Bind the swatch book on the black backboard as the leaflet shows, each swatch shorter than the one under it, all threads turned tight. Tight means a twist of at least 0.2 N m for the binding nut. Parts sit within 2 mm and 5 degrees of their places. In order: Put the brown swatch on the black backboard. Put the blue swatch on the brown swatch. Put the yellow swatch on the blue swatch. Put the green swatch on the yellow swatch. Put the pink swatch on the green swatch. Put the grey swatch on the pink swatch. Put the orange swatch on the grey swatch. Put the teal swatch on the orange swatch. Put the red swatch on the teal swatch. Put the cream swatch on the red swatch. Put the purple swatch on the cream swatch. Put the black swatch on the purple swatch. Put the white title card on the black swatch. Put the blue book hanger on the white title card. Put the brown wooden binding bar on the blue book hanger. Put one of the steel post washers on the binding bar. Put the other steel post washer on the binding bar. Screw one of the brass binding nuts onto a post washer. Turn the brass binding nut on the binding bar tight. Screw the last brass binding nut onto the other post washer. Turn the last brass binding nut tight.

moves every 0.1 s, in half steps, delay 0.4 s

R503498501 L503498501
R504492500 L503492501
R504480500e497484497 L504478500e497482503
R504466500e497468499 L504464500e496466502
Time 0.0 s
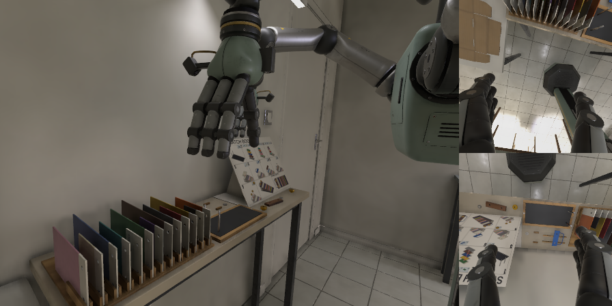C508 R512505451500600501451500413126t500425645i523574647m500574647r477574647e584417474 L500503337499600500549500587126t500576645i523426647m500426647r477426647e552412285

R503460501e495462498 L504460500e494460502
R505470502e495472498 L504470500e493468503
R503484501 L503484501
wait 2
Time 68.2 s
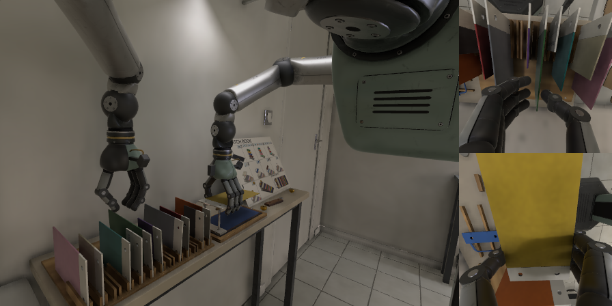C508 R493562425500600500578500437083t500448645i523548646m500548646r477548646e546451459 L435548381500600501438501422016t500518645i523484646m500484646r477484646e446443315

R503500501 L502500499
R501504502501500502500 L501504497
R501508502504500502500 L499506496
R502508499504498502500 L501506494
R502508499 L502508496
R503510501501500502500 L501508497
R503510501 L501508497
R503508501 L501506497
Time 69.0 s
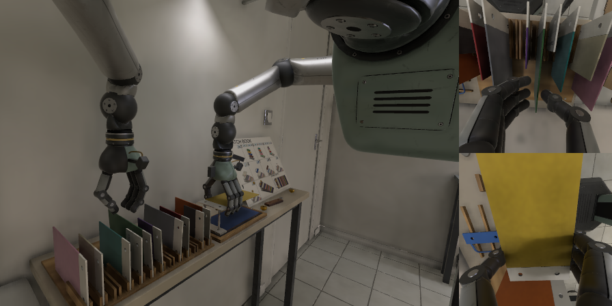C508 R493563425499600502578502437083t500448645i523548646m500548646r477548646e546451459 L434549381500600501438501422016t500518645i523484646m500484646r477484646e446444315

R503504501 L501504497
hold
L504498499
hold
hold
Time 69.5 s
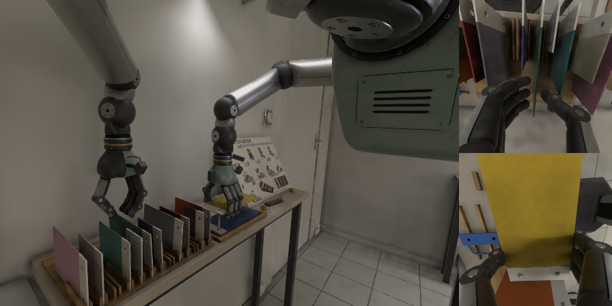C508 R493566425498600502578503438083t500448645i523548646m500548646r477548646e545453459 L434552380500600501438501421016t500518645i523484646m500484646r477484646e445445314

R502504499493500507500 L503508501
R502510499485500513500 L503516501499500498500t500499500i500501500m500501500r500501500
R503518501480500516500 L503518501t500496500i500504500m500504500r500504500
R503520501476500518500t500519499i500489500m500489500r500490500 L504514502
R502516499485500513500t500506500i500496500m500496500r500497500 L504506499t500496500i500504500m500505500r500504500
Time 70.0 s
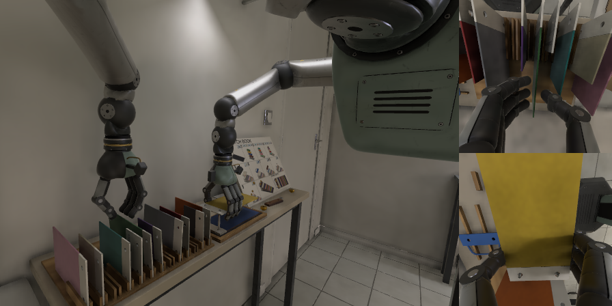C508 R493566425498600502578503438083t500448645i523548646m500548646r477548646e545453459 L434552379500600501438501422016t500518645i523484646m500484646r477484646e445445314

R502510499494500506500t500499500i500500501m500500501r500501500 L503500498t500496500i500505500m500505500r500504500
Ri500501500m500501500 Lt500496500m500505500r500504500
R502500499498500501500i500501500m500501500r500501500 Lt500496500i500505500m500505500r500504500
R503500498t500501500m500501500r500501500 Lt500496500i500505500m500505500r500504500
R504500499t500499500i500502500m500502500r500503500 Lt500496500i500505500m500500499r500504500
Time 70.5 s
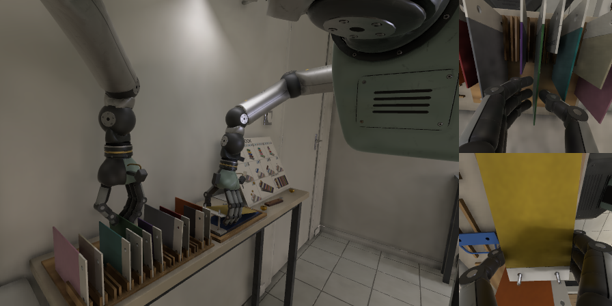C508 R493571424485598486578503437085t500446644i523548646m500548646r477548646e556459468 L434556380501600500438501422008t500514645i523488646m500488646r477488646e445448316

R506500498t500495500i500508500m500508500r500508500 Lt500501500i500499500m500499500r500505500
R505502497t500494501i500509500m500508500r500509500 Lt500492496i500504498m500505498r500503498
R503502498i500506500m500505500r500505500 Lt500483491i500509495m500510496r500507496
Rt500501500i500499500m500499500r500499500 Lt500477487i500513494m500514494r500511494
R503490501503500498500t500499500i500500501m500501500r500500501 Lm500512495
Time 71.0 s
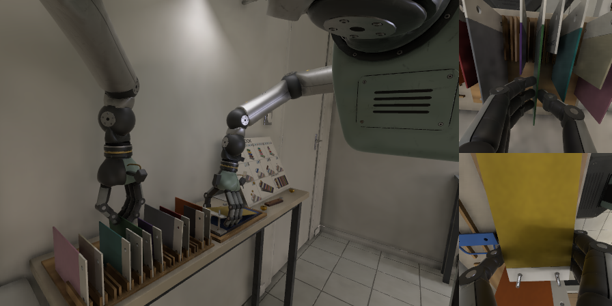C508 R493571424484598485578503437090t500444644i523551646m500552646r477551646e557460469 L434556380501600500438501422001t500511645i523493647m500492647r477492647e445448316

R503480501506500494500t500496500i500503500m500504500r500504500 L502496499m500512495
R502466499511500488500t500495500i500505500m500505500 L502484499
R502458499518500481500t500497500r500504500 L502468499
R500460500519500482500i500502500 L502440499e505464497
R500470500514500486500 L502416499e508450494
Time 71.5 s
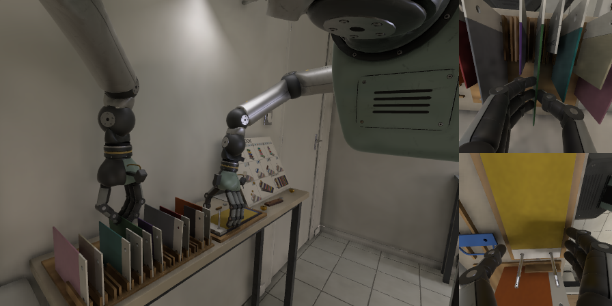C508 R493571424486598487578503437100t500440645i523558647m500557646r477557646e556460468 L434556380501600500438501421000t500509644i523493646m500493646r477493646e445448316

R504484502 L504400499
R506494501503500498500 L506396501
L505414504502500499500
L505438504
L504472499
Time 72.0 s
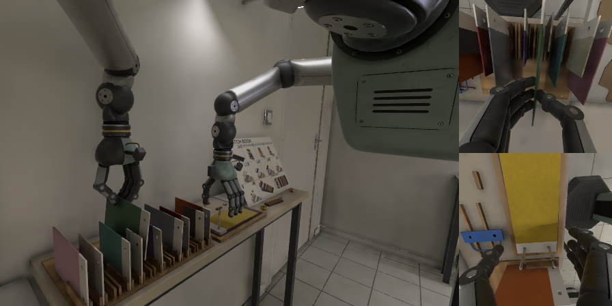C508 R493562424499600499578500437108t500436645i523562646m500561646r477562646e547452460 L434542379501600501438501421000t500508643i523493646m500493646r477493646e446441313

Lt500481489m500513494
hold
L503498501
hold
hold
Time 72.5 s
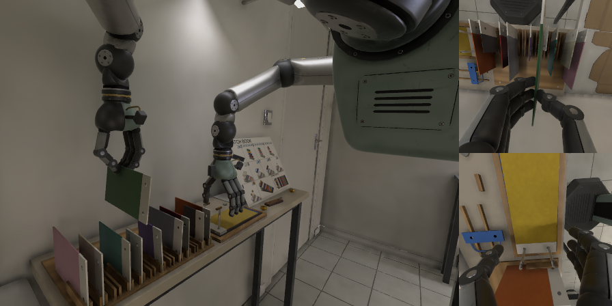C508 R493562425500600500578500437108t500436645i523562646m500561646r477562646e546451460 L434525380501600502438502422000t500508643i523493646m500493646r477493646e448432309

hold
L503498501502500499500
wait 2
R503480501500498500500 L509500506505500497500
R502460499500494500500e504468499 L513502513512500489500
R501440497499486503500 L519504518520500484500e495518475
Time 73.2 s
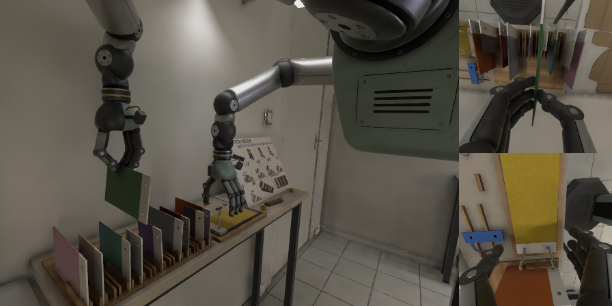C508 R493562425500600500578500437108t500436645i523562646m500561646r477562646e546451460 L434525380502600502438503422000t500508643i523493646m500493646r477493646e448432309

R499424496499476503500 L524506525527500479500
R498416494499468503500 L526506528529500478500
R498416494499464503500 L526508528530500477500
R498420494499464503500 L527508530530500477500
R499422496499464506500 L527508530529500475500
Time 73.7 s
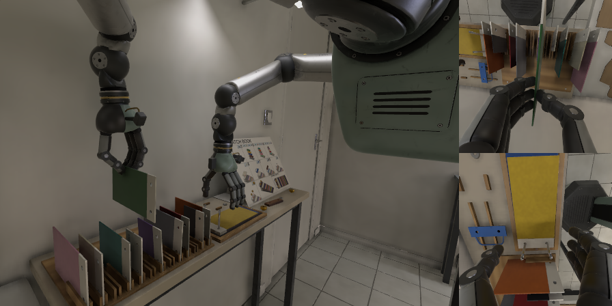C508 R493554424499600500581501442108t500436645i523562646m500561646r477562646e547445460 L436526383509599511439514422000t500508643i523493646m500493646r477493646e447435305

R499434496499464506500 L527508530531500474500
R501454494499464503500 L527508530532498476500
R498476494499464503500 L527510530532498476500
R498490494498464504500e501488494 L527510530530500477500
R499496496499464506500 L528510532530500477500
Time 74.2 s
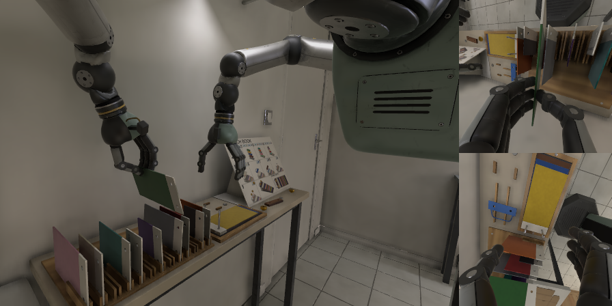C508 R492532423495600499596504471108t500436645i523562646m500561646r477562646e553430460 L443529391530588537445547431000t500508643i523493646m500493646r477493646e446445295

R499496496499464506500 L531508535530500477500
R499498496499464506500 L533512535532500476500
R499498496499464506500 L533512538532500476500e503556508
R499496496501464504500 L533510538531500474500e504556514
R499496496501464504500 L533510538529500475500t500482490m500514493
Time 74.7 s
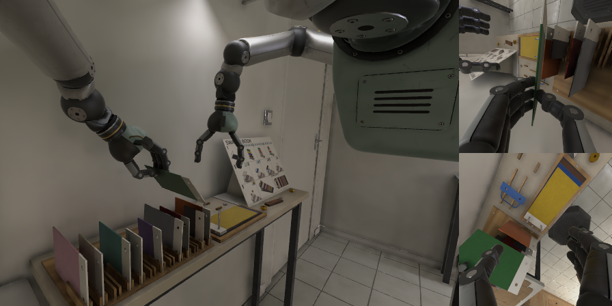C508 R491526421493600496600507505108t500436645i523562646m500561646r477562646e555424459 L450531400547566559459575448000t500508643i523493646m500493646r477493646e446458289

R499498496498464504500 L535512537530498477500
R501502497498464504500 L535512537530498477500
R501504497499464506500 L527508530524500482500
R499506496499464506500 L519504521517500486500
R499506496501466504500 L512500511
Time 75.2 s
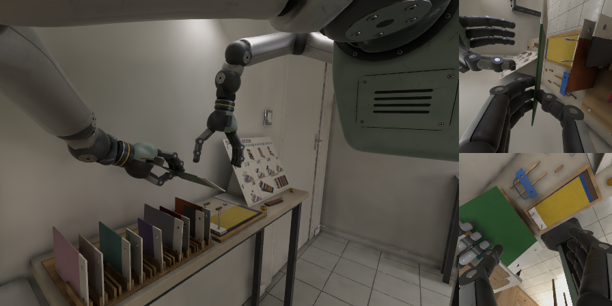C508 R490525420490599493591512539108t500436645i523562646m500561646r477562646e556423459 L459534411559534573479594473000t500508643i523493646m500493646r477493646e447473291

R501506497501468504500 L507500503503498498500
R501504497499474503500
R503502498499482503500
R503500498498490501500
hold
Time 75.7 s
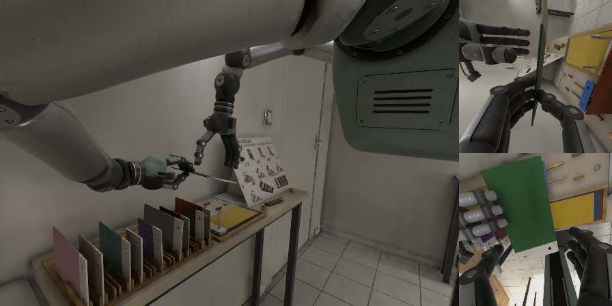C508 R489527419490599489572515567108t500436645i523562646m500561646r477562646e556423459 L465536418562511578493599491000t500508643i523493646m500493646r477493646e449487295

R503498501500500500500
hold
hold
hold
hold
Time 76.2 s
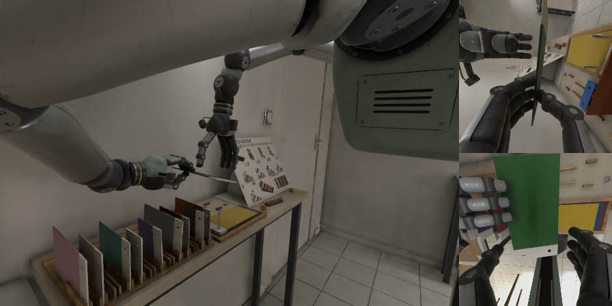C508 R488528418490599487561516577108t500436645i523562646m500561646r477562646e556423459 L465536418561511578493599492000t500508643i523493646m500493646r477493646e450487295

hold
R504510499496500505500t500501500r500499500
R503520498491500508500e510520518
R503532498489500509500e510528522
R499540496489500509500t500502500i500498500m500498500r500498500e507538524
R497542492493500507500t500505500i500494500m500495500r500495500e498536516
R497536492m500495500r500494500
R498524494i500494500m500494500r500494500
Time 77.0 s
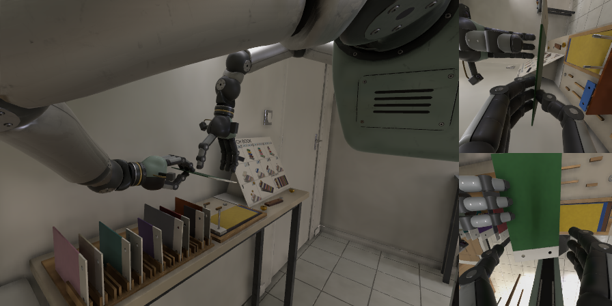C508 R488530418487598484561520577107t500437645i523562646m500561646r477562646e557425461 L465536418561511578493599492000t500508643i523493646m500493646r477493646e450487295

R499514496t500503500i500495500m500495500r500495500
hold
Rt500503500 Lt500482491i500512494r500512494
Rt500504500i500497500m500498500r500498500
Rt500504500i500494500m500494500r500494500
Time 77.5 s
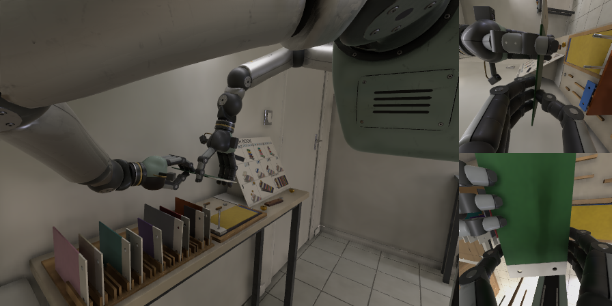C508 R487540416483596479560527576098t500441644i523557646m500557646r477556646e557433464 L465536418561511578493599491000t500508643i523493646m500493646r477493646e450487295

Rt500505500
Rt500499500i500494500m500494500r500494500
Rt500505501i500498500m500498500r500498500
Rt500516501i500494501m500494501r500494501
Rt500527500i500490501m500490501r500490501
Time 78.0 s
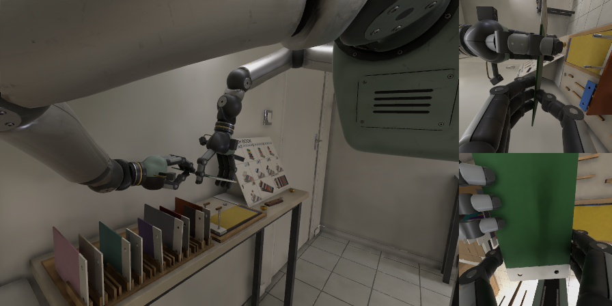C508 R487541416483596479560527576090t500444644i523551646m500552646r477552646e556433464 L465536418561511578493599491000t500508644i523493646m500494646r477493646e450487295

Rt500528498i500488500m500488500r500488500
Rt500527498i500485500m500485500r500485500
Rr500484500
Rr500485500
Ri500486500
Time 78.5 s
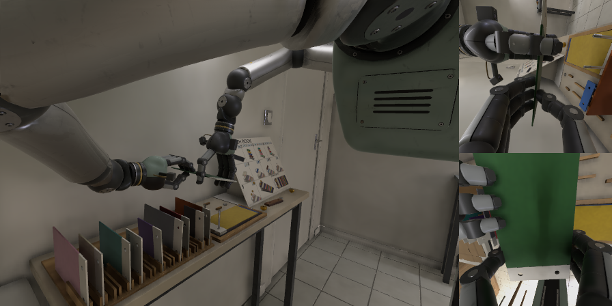C508 R487541416483596479559527576083t500448645i523548646m500549646r477549646e556433464 L465536418561511578493599492000t500508644i523493646m500494646r477493646e450487295

hold
Lt500486494i500509496m500511495r500509496
Lt500495498i500503499m500504498r500503499
Lt500501500i500499500m500499500r500499500
hold
Lt500501500i500499500m500499500r500499500
hold
Lt500502500i500497500m500497500r500497500
Lt500506500i500494500m500494500r500495500
Lt500507500r500495500
Lr500496500
Lt500502500i500498500
Lm500499500r500498500
L502498499t500501500i500498500m500498500r500497500
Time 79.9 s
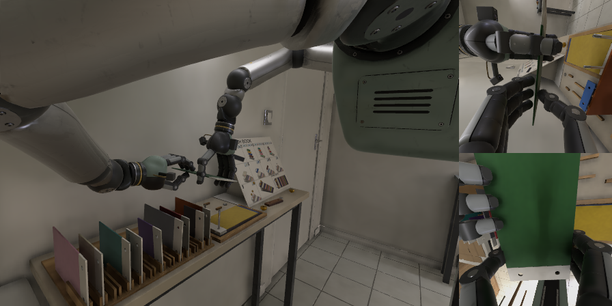C508 R487541416483596479560527576083t500447645i523547646m500548646r477548646e556433464 L465536418561511578493599491007t500513644i523488647m500488646r477489646e450487295

R508502504 L497496492i500498500m500498500
R512504511500502500500 L490494482498500501500
R514506514499512498500 L479492468493500504500
R513508513501522497500 L468494459488500511500
R511508509501530494500 L462498454480502516500
R506508506500534493500 L461504449473502521500
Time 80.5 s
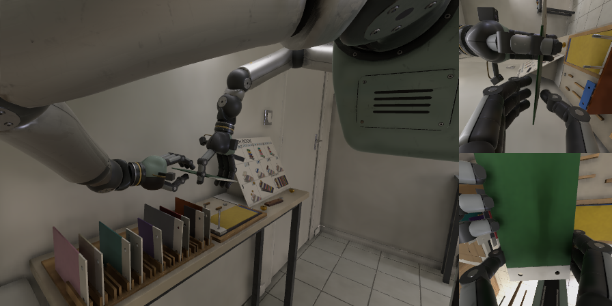C508 R487541416483596479560527576083t500447645i523547646m500548646r477548646e557433464 L464535417561511578493599491015t500517644i523485647m500485647r477484646e450487294

R505508504500536493500 L459506450471500525500
R507510503501536494500 L459506450469500526500e489432495
R508510504503536493500 L459504450468502524500
R506508506502536492500 L459504453468500524500
R506508506500536493500 L460508452469500526500
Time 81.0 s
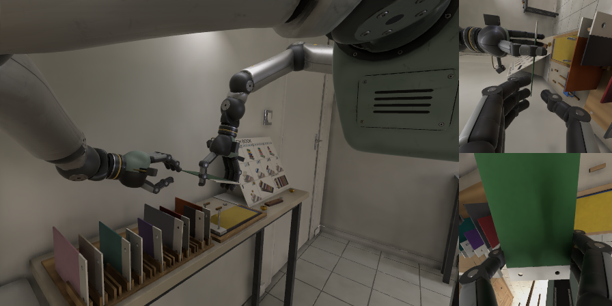C508 R490543419483597483576524561083t500447645i523547646m500548646r477548646e558436466 L455536406559529575482596477016t500518644i523484647m500484647r477483646e448476288

R507508503501536494500 L460508452469502526500
R508508504503538493500 L460506452468502524500
R506508506500536493500 L462508454468500524500
R506510506500536493500e486508490 L460510452468500524500
R506510506502538492500 L460512452469502526500
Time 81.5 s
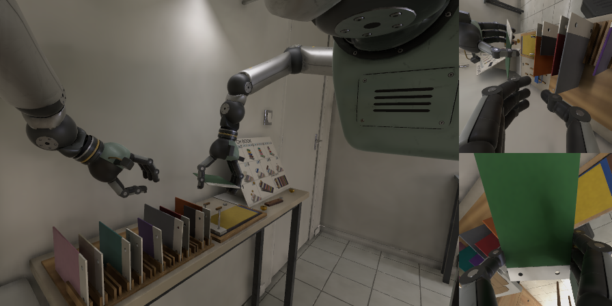C508 R491546421484598489593518531083t500447645i523547646m500548646r477548646e556438465 L442539392548561562462579452016t500518644i523484647m500484647r477483646e446461285

R505508504503538493500 L462512454469502526500e497464531
R505508504501536494500 L462512454468500524500
R506508506500536493500 L459512453468500524500e496484534
R506508506500536493500 L460514455469500526500e496494534
R506508506502536492500 L463514455469500526500e496492534
